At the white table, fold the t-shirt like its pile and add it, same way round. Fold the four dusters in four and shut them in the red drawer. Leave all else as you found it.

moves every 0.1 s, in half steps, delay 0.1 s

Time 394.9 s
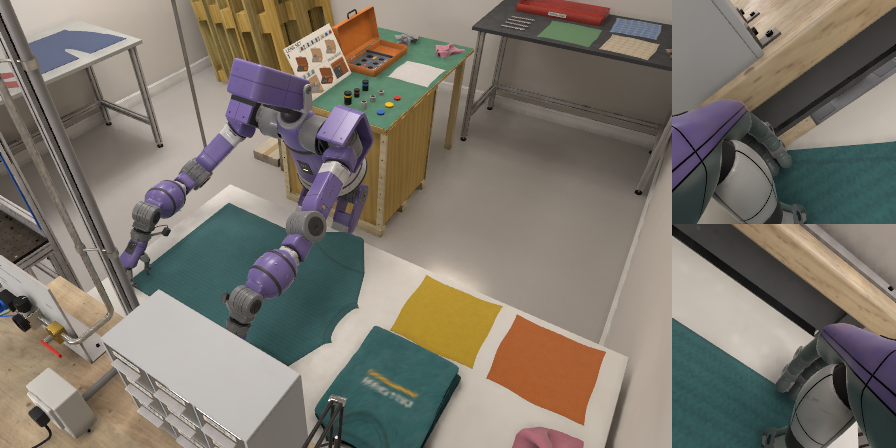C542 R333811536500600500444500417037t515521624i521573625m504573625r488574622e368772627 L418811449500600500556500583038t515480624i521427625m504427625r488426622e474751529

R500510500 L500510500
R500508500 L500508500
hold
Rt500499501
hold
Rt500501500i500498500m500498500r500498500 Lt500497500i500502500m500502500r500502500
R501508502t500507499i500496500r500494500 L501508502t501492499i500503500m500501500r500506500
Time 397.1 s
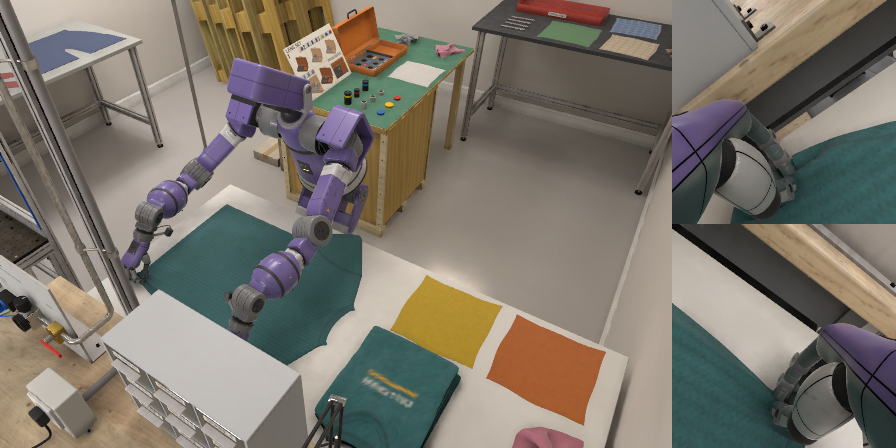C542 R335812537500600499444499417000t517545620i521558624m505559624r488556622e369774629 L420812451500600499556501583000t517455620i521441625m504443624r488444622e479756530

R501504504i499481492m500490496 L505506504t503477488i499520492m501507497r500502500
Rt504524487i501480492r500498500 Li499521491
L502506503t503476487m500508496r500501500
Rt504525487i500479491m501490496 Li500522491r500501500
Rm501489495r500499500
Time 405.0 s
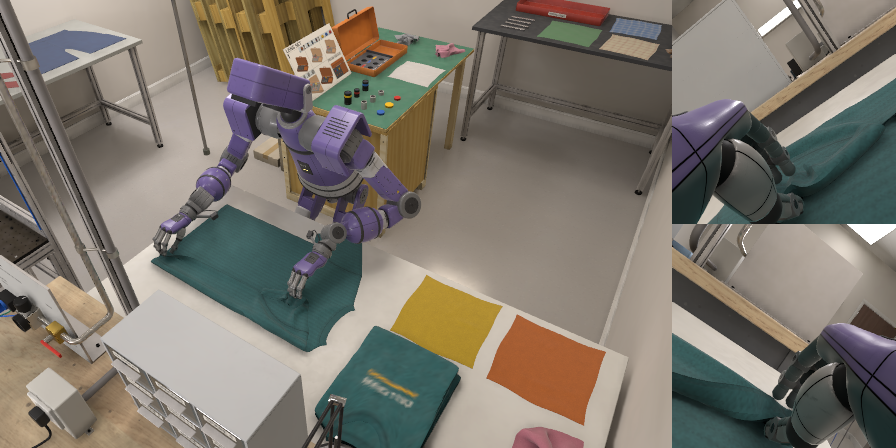C542 R350808562466579449456439434021t515529625i521564625m504564626r488564622e394789676 L464807515470585456547553570020t515471625i521436625m504436625r488437622e555782591

R509494511502500499500t500495500i500506500m500505500r500506500 L507494510502500499500t500506500i500494500m500494500r500493500
R512490518503500498500t500498500i500502500m500502500r500502500 L512486518503500498500t500502500i500498500m500498500r500498500
R517480530507500496500t500494500i500506500m500506500r500506500 L516478525503500498500t500506500i500494500m500494500r500494500
R521472536510500493500e474472534 L519470526505500497500m500496500
R521462536515500490500r500503500e458462530 L513462513510500493500
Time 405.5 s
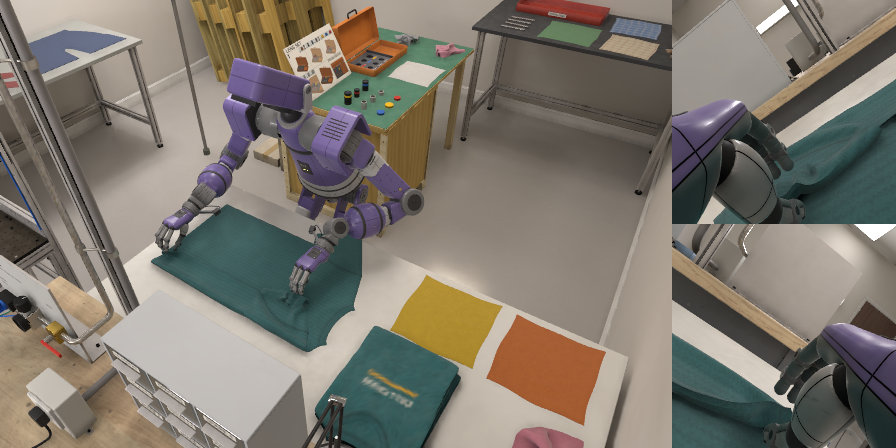C542 R353804568468582452455442432034t515523624i521571625m504571625r488572622e392785682 L467803519471586458548551571033t515477625i521429625m504429625r488428622e560778593

R518460534518500488500e447456521 L506472501
R510474519513500491500e462468508 L499490496504500495500
Re486488500 L499500498
R500498500502500499500 L500500500500500500500
hold
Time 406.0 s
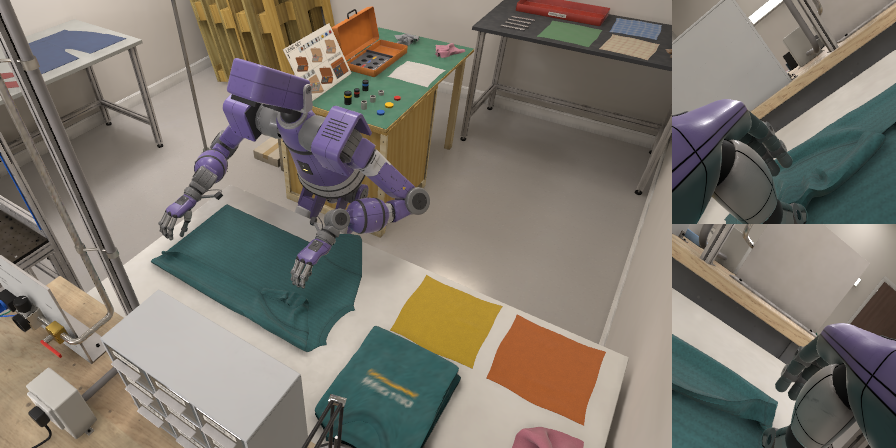C542 R357798574473588460451452427037t515521624i521573625m504573626r488574622e384779685 L468799520475589462550546574037t515479625i521427625m504427625r488426622e561776587

L500500500
hold
B497500500
B488500500
B475500500
B463500500
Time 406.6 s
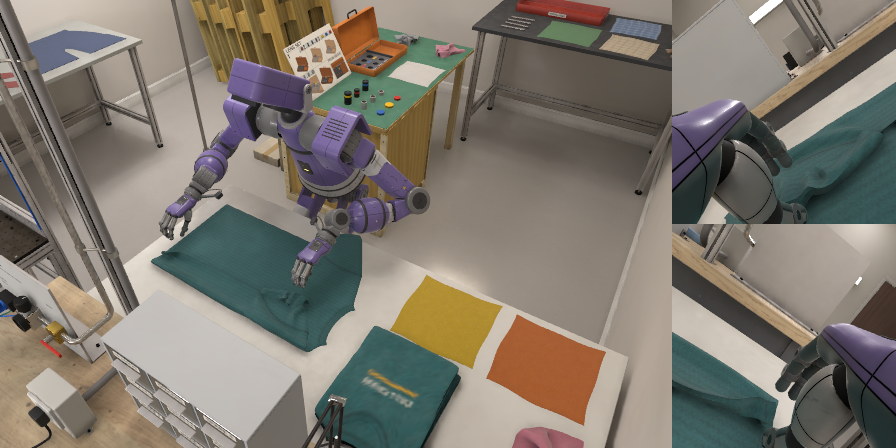C542 R357798575474588461451453427037t515521624i521573625m504573626r488574622e385779687 L469799521474589462550546574037t515479625i521427625m504427625r488426622e563776589

B452500500
B444500500
B438500500
B436500500
B436500501
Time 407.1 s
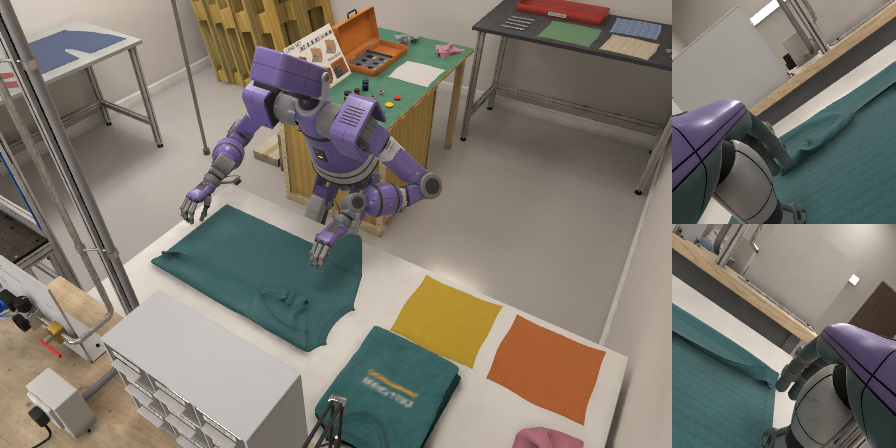C542 R372798597474588461451453427037t515521624i521573625m504573626r488574622e400779709 L484799543474589462550546574037t515479625i521427625m504427625r488426622e577776611

B439500501
B445500500
B454500500
B464500500
B475500500
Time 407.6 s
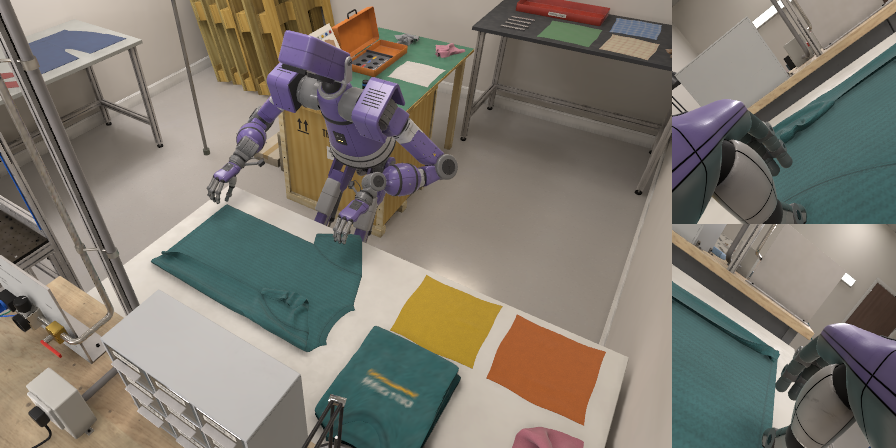C542 R391798625474588461451452427037t515521624i521573625m504573626r488574622e419779738 L503799571474589461549547574037t515479625i521427625m504427625r488426622e597776640

B489500500
hold
hold
hold
hold
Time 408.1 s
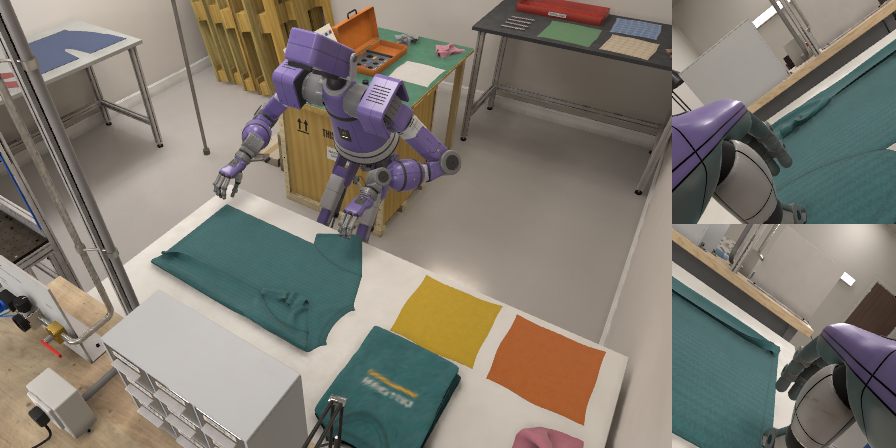C542 R393798628474588461451453427037t515521624i521573625m504573626r488574622e421779740 L505799574474589462549546574037t515479625i521427625m504427625r488426622e598776643

hold
hold
R499502498503500498500t500501500i500499500m500498500r500499500 L499502498503500498500t500497500m500501500r500501500
R499504498508500495500t500505500i500495500m500495500r500495500 L499504498508500495500t500494500i500504500m500505500r500505500
R497506495515500490500m500495500 L499506498513500491500
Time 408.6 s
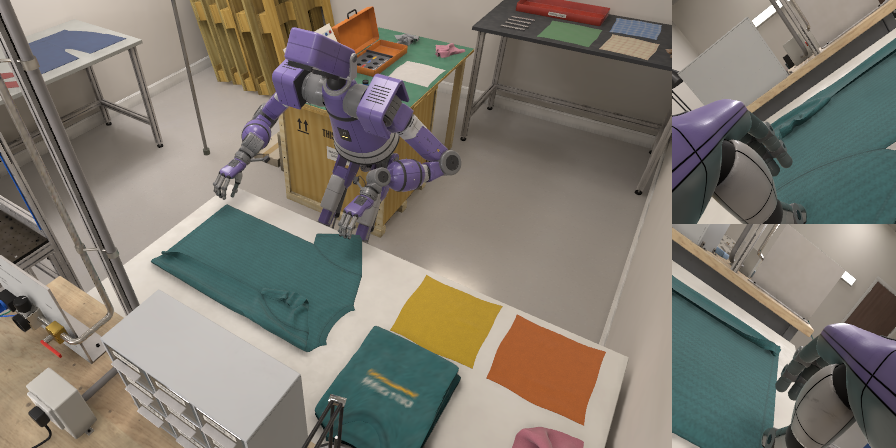C542 R394798628474589461451454426037t515521624i521573625m504573626r488574622e420779739 L505799575475589462550545574037t515479625i521427625m504427625r488426622e598775642

R496510491518500488500t500504500i500496500m500496500r500496500 L497508499518500488500i500504500m500504500r500504500
R493514490522500486500t501506499i500496499m500498499 L498510501522500486500t500497500i500501500m500501500
R496518491523500485500t500500501i500499500m500499500 L502512506523500485500t501492498i500503499m500502499
R496518491525500484500t500503500i500497500m500498500 L503516508523500485500t500499500i500501500m500501500
R495520489525500484500t500498500i500501500m500501500 L503520508523500485500t500503500
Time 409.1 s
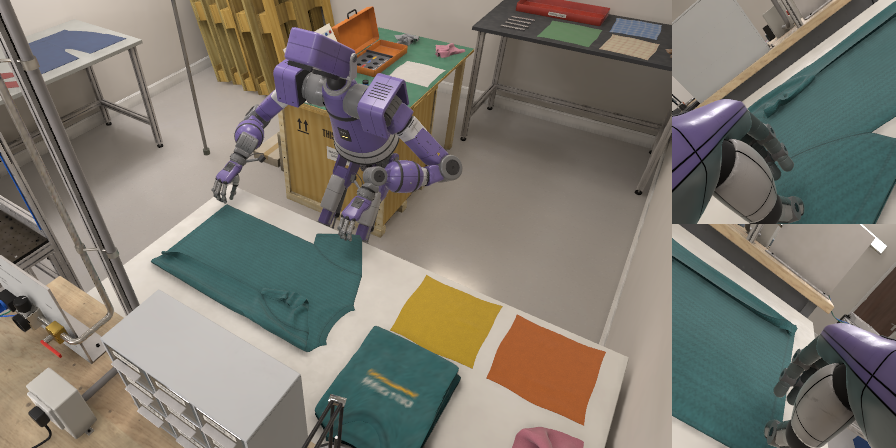C542 R393802627485596478446473420024t515528624i521566625m504567625r488568622e412777731 L505802576485596478554527580024t515471624i521432625m504432625r488432622e597774630

R494524487523500485500t500499500i500501500m500501500 L505524508523500485500
R496528486522500486500m500501500 L507526510523500485500
R499530491517500489500 L504528507517500489500
R499530496512500492500 L502530503510500493500
R499524498 L501526502505500497500
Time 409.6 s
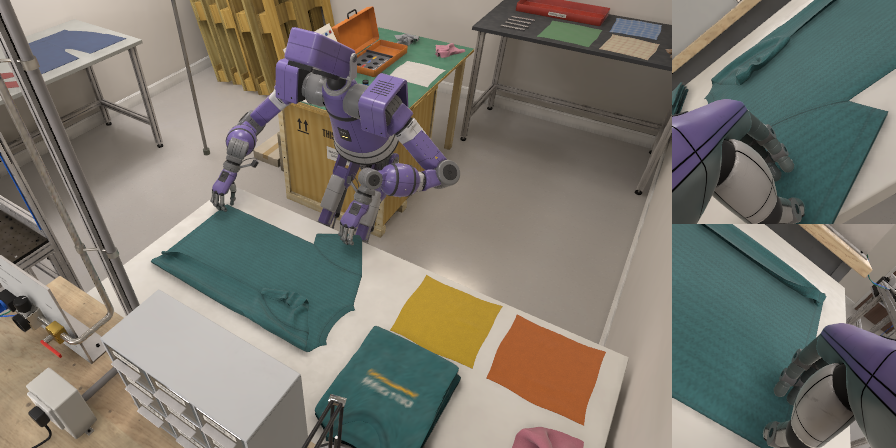C542 R392809624498600498444498417026t515526624i521567625m504568625r488568622e407777720 L507809579498600498555503583026t515474624i521432625m504433625r488432622e593774622

R500518500 L500518500
R500510500 L500510500
Lt500499500
Lm500499500
hold
Li500500501
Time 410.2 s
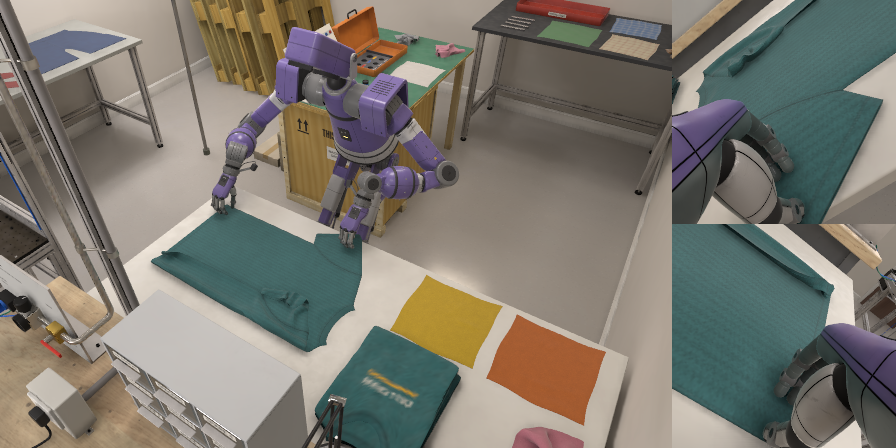C542 R392812624500600500444500417026t515526624i521567625m504567625r488568622e408778719 L507812579500600500555501583026t515474624i521433625m504433625r488432622e592775622

Rt500503499r500495500 Lt500497499r500504500
Rt501509498i500497499m500498499r500494500 Lt501490498i500505499m500502500r500506500
R499508498t501514496i500494498m500497499 L500508500t501482495i500509497m500505499
R500508500t501515496i500492498m500496499 L500508500t501484495i500509497
Rt501510497 Lt501491498r500502500
Rt500504499i500497500 Lt500500501i500501500r500502500
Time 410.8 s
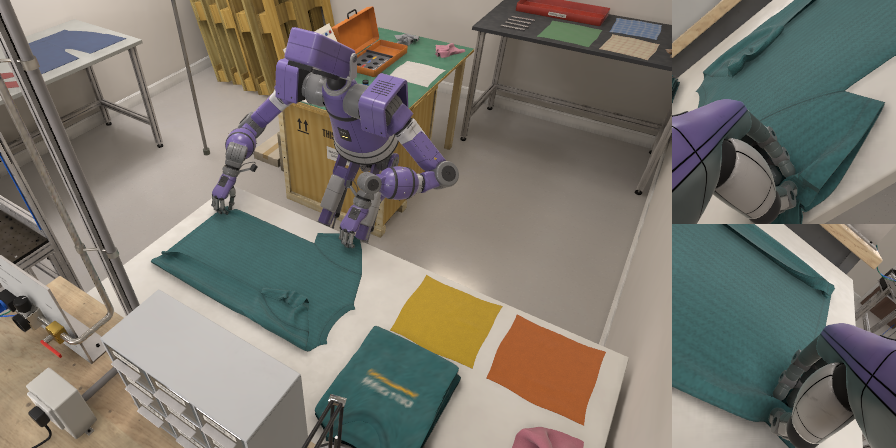C542 R392812624500600500444499417005t516542620i521560623m504563623r488562622e408778719 L507812579500600500555501583002t516457619i521441623m504438623r488438622e592775622

Ri500498500m500499500r500498500 Lt500504502i500500501m500500501r500502500
Rt500499501m500499501 L500504500r500502500
R498506501t500502500i500497500m500498500 Lt500502501i500501501m500501501r500502500
Rt500505499i500496499m500497500r500499500 L500506500t500499500i500501500r500502500
R500506500r500498500 L500506500t500499500r500502500
R500506500t500502500i500498500 Lt500501501m500500501
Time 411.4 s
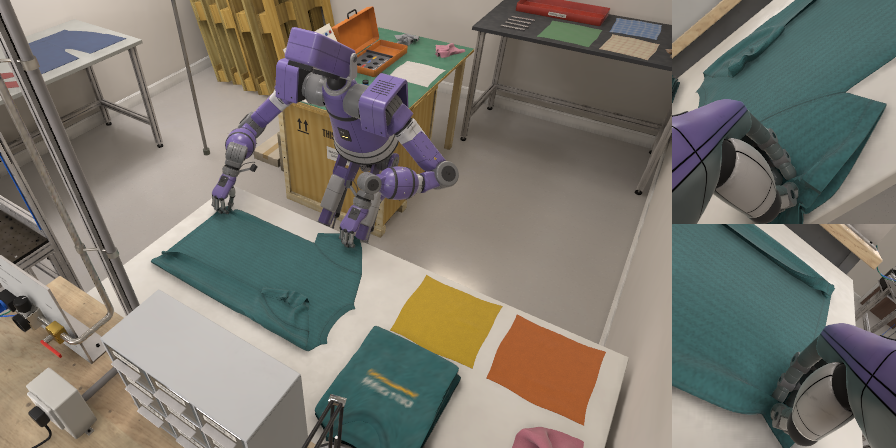C542 R392812624500600500444499417001t516543621i521558623m504561624r488560622e408778719 L507812578500600499556501583003t516460621i521442624m504440624r488441622e592775622

Rt500499501i500499501m500499501r500498500 Lt499503502i500498501
Rt500500501i500499500 Lt499502501i500499501r500501500
R500506500t500501500i500498500m500498500r500498500 L500506500t500497499i500502500m500501500
Rt500503499m500498500 Lt500495498i500503500m500502500r500502500
R500506500t500505498i499497499m500497499 L500506500t501492497i500504499m500503500
R497506499t501508497i499495498m500497499r500499500 L500506500t501490496i499506498m500503499
Rt501514494i499492497m500495498 L500506500t502486495i499509497m500504499r500501500
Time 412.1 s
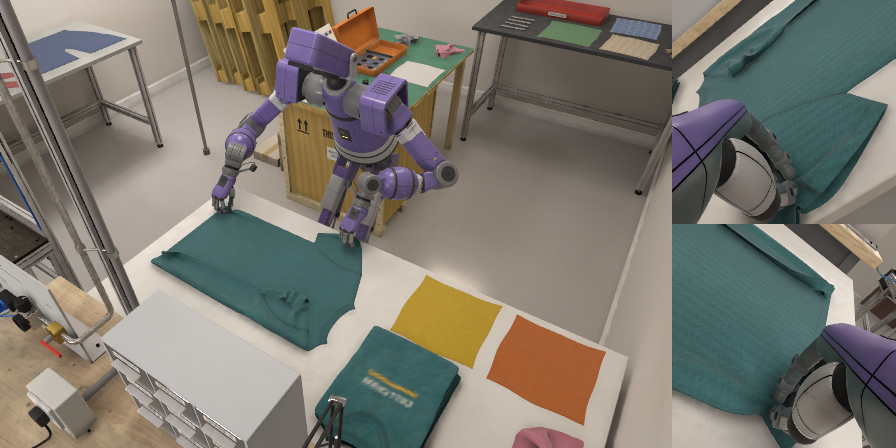C542 R392812624500600500444500417001t516542622i521556624m504559624r488556622e408778718 L507812578500600499556501583000t516457621i521444624m504442624r488444622e592775622

Rt502515494i500491497 L499506498
Rt502519491i500489496m500494498 Lt502483493i500511496m500504499r500501500
R499506498t503524488i500485494m501492497 Lt502482491i500513495m500505498r500502500
Rt503525486i499484493r500499500 L499506498t503479489i499515494m500506498
R499506498t504527486i498483493m501491497 Lt504475486i498518492m500507497r500502500
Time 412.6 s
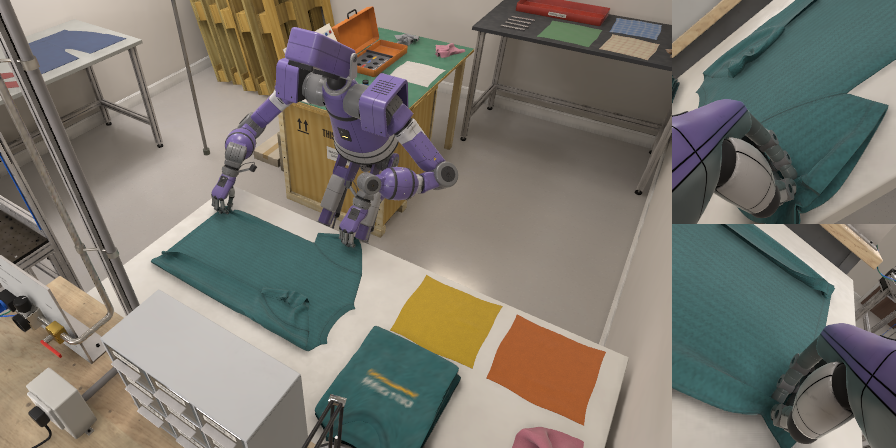C542 R392812623500600500444500417000t516543622i522556624m504558624r488556621e408778718 L507812578500600500555501583000t516455621i522444624m504446623r488446622e591775622

R499506498t503527485m500490496 Lt504474486
Ri500482492r500499500 L499506498t505473485i501519492m501507497r500501500
R497506499t505528485i502481492m500490496r500498500
Lr500501500
Ri494483493 Li503519492
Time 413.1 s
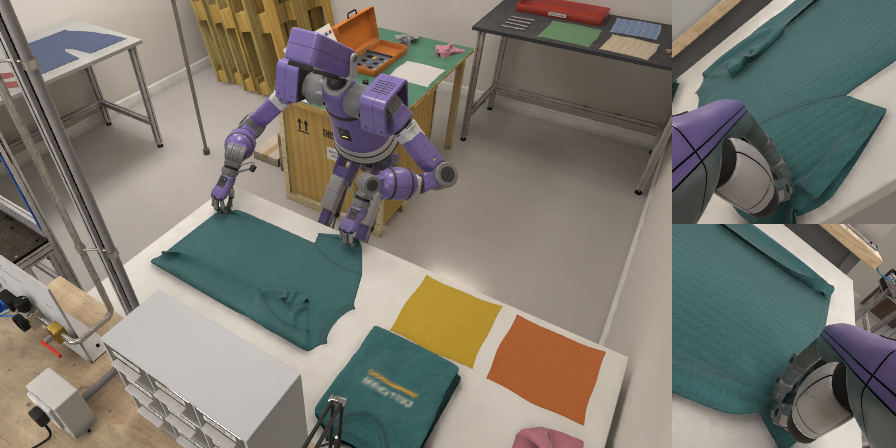C542 R391812623500600500444500417000t518543622i526555624m504558624r488554622e408778717 L506812578500600500556501583000t512455621i516444624m504447623r488448622e591775622

Rt504526486i492488495m501489496r500499500 Lt507472485m501508497r500501500
Li500519491r500501500
Rt505527485i494485492r500499500 Li495513494r500502500
Ri495483492m501488495r500498500 Lm500509496
hold
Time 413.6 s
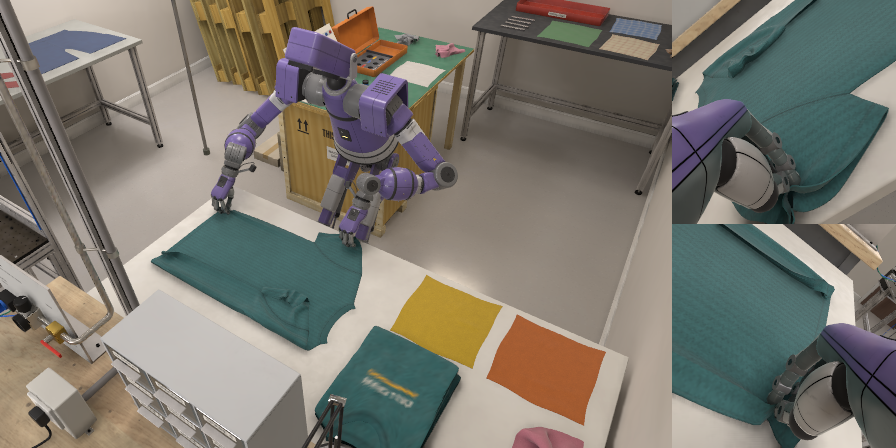C542 R391812623500600500444500417000t514546621i524553624m504557625r488552622e408778717 L506813578500600500556500583000t515444617i524454622m504449623r488450622e591776622

Lt503487492i495508496r500501500
Lt503490494m501505498
Rm501488495
Lt503490494
hold
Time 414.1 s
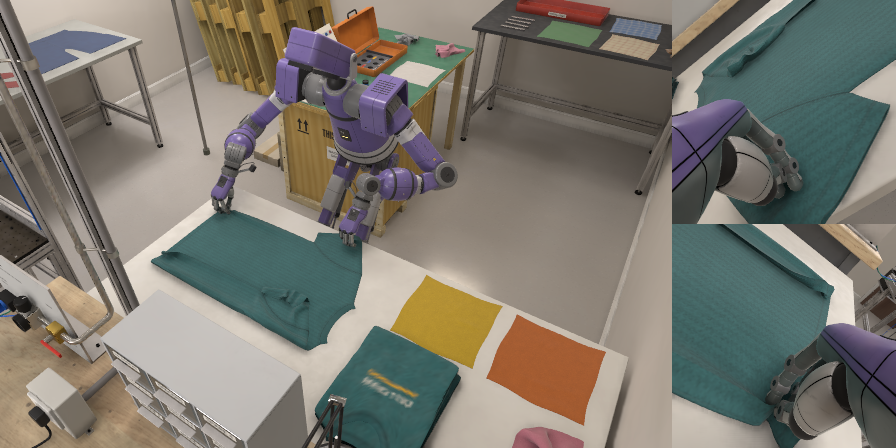C542 R391812623500600500444500417000t514546621i526552624m504557625r488551622e408778717 L506813578500600500555500583000t516438615i524456621m505452622r488451622e591776622

Rt505528484
hold
R498502501502500499500 L499492498r500501500
R498500501 L498484497
R498500501502500499500
Rm501487494 L499496498
hold
R500500500 L500500500
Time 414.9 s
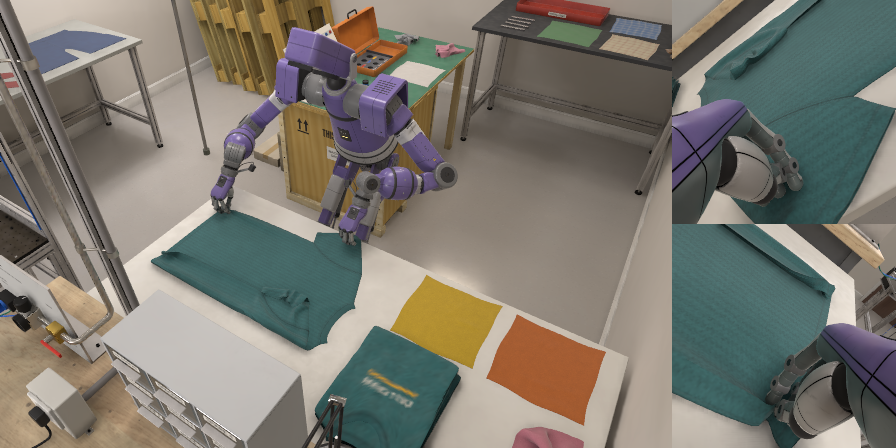C542 R391812623500600501444501417000t514547621i526552624m503557625r488550622e407778717 L506811577500600500555500583000t517438615i524456621m505452622r488452622e591775620

Rt505522488i494486493m501489495 Lt502495497i496505498m500501499r499497501
Rt504519491i494489495m501490496 L501498502t499515506i497490502m499490502r500492500
Rt504516493i495489496 L501496502t498535510i499477503m499481503r500481501
Rt505514494i498489496m501491496 L501496502t498543511i501475502m499477503r500480500
Rt506513495i499489496r500499500 Li502477502r500487499
Rt506513495i499490496m501491496 L501498502t498539511i503477504m499485503r500491499
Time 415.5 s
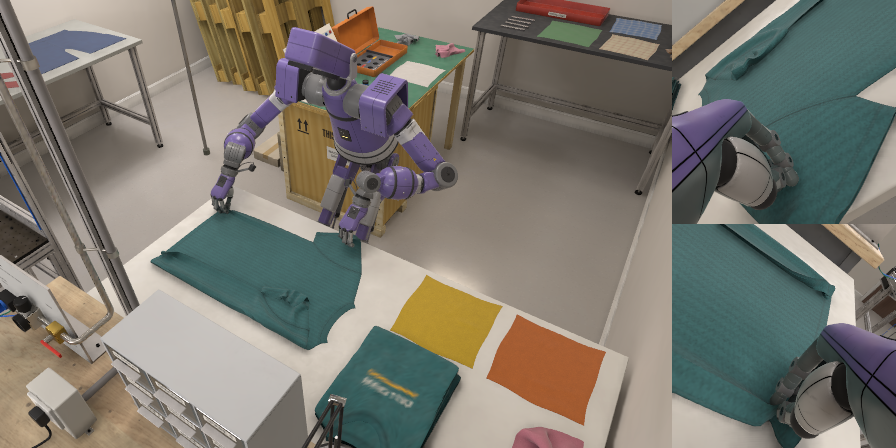C542 R391812623500600501444501417000t511546621i521554625m503558626r488550622e407778717 L506810577500600500555500583000t514442615i522448621m503442623r487435622e591775620

Rt506512495 Lt500514502i499491501m500494501
Ri499491496 L500498500t501504500i498497501
Rt506511495
Rt506511496m501492497 Lt501500499
hold
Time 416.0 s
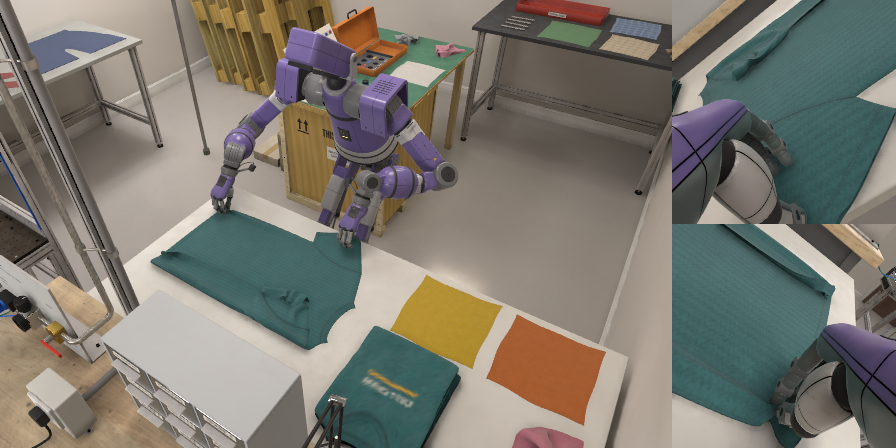C542 R391812623500600501444501417000t511546622i521554625m503558626r488550622e407778717 L506809578500600500555500583040t514481625i522426625m503426626r487426621e591775620

hold
Lt501499500i499501501m501501500
Rt506510496
Li499501500
hold
L498504501
L498508501
L500510500
L500510500
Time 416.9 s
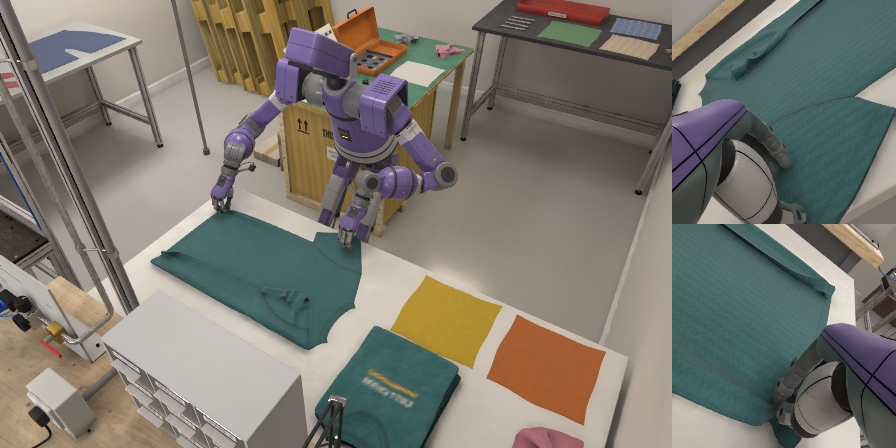C542 R391812623500600501444501417000t511546622i521554625m503558626r488550622e407778717 L506811578500600500555500583038t515479625i521427625m504427626r487426621e591775621

L500512500
L500512500
L500510500
Lt501500499
Li500499500
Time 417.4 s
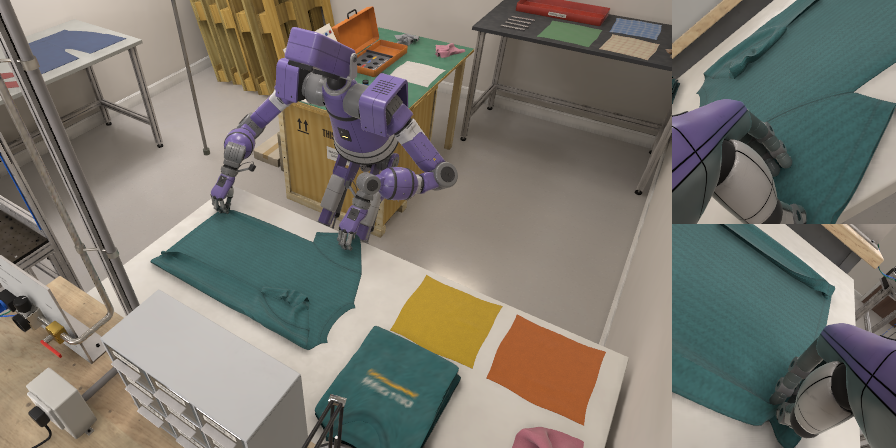C542 R391812623500600501444501417000t511546622i521554625m503558626r488550622e407778717 L506812577500600500555500583038t515480624i521427625m504427625r487426621e591775621

Lm500499500
hold
Lm499498500
Lt501500501
Lt501499500m500499500r500504500
Lt501492499i500503500m500502500r500505500
L499508498t502486497i500507499m500504499
Lt502483497i500509499m500505500
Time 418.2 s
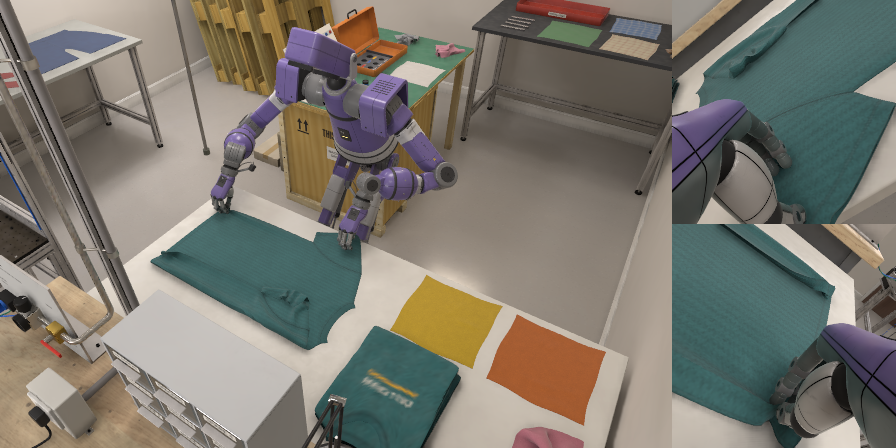C542 R391812623500600501444501417000t511546622i521554625m503558626r488550622e407778717 L506812577500600500556501583034t515477624i521428625m504427625r487430621e591775621

L499508498t501487498i500508499m500505500r500502500
Lt500492499i500507499m500505500r500504500
L500506500t500494499i500506499m500505500r500505500
L500506500t500495499i500506499m500505500r500505500
L500506500t500496499i500505499r500504500
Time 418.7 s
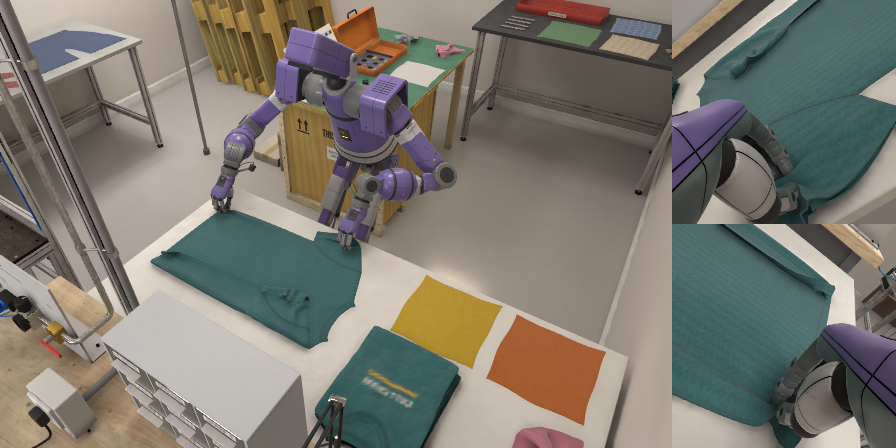C542 R391812623500600501444501417000t511546622i521554625m503557626r488550622e407778717 L506812577499600499555501583006t516459621i521439623m504437624r487436621e590776621

L500506500t500496499i500505499m500503500r500504500
L499506498i500505499m500503500r500503500
Lt500497499r500503500
L500504500t500496499i500504499m500502500
L502504499i500504499m500502500r500502500
L501504497r500502500
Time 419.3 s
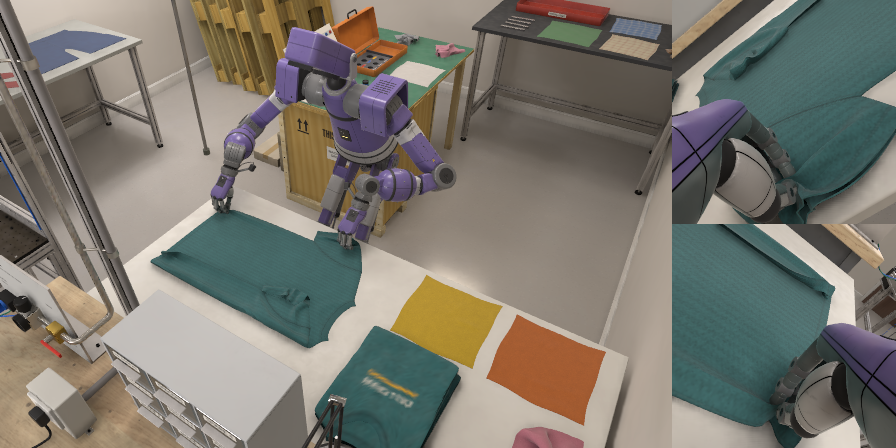C542 R391812623500600501444501417000t511546622i521554625m503557626r488550622e407778717 L505812576499600500555501583001t516457620i521442623m504441623r487441621e590776621

L499504498t500495498i500505499
L499504498m500502500
L499504498r500501500
L498504497t500494498i499505499
Lr500502500
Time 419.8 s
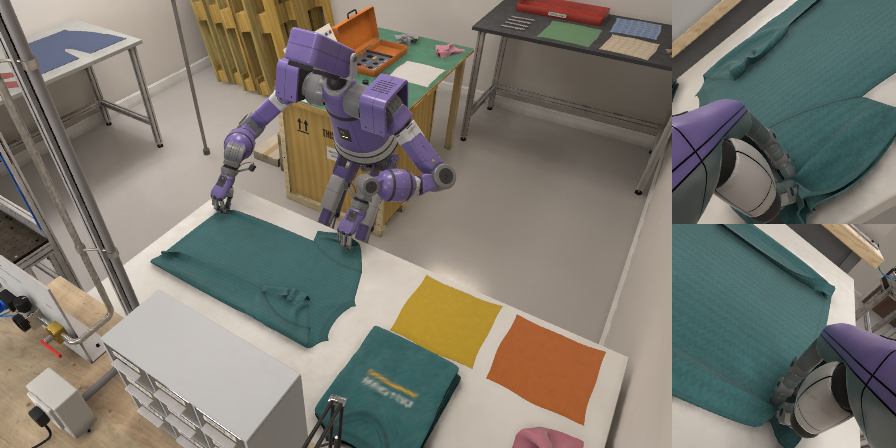C542 R391812623500600501444501417000t511546622i521554625m503557626r488550622e407778717 L505812576499600500555500583000t517458621i521443623m504443623r487443621e589776620

L501506497t500493498i500505499m500501500
Li500505499m500502500
hold
Lt500491497i500506498r500501500
L502506499
Lm501502500r500501500
Lr500501500
Li499506498
Lt500490497m500502499
R499498498 L501498497
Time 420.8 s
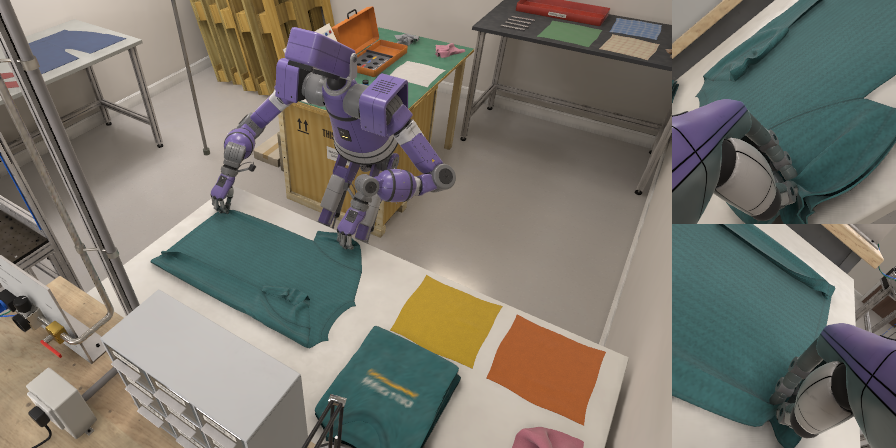C542 R391812623500600501444501417000t511546622i521554625m503558626r488550622e407778717 L505812575499600500555501583000t516458622i521444624m505445624r487446622e589776620

R499494498502500499500 L499488496i500507498r500501500
R495488496503500498500 L496472491m500502499
R494482494503500498500 L492454484t501490496i500509497m500503499r500501500
R492478491503500498500 L489446479r500501500
R491476489505500497500 L486442475502502499500
